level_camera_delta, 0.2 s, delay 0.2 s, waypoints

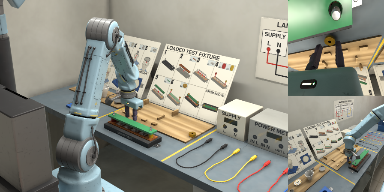R -75 697 1534, 0 100 0, -69 -1 73, 37. Camera 736, 0 37 93, 100 1 0

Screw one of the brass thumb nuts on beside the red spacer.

R500514500500501500500
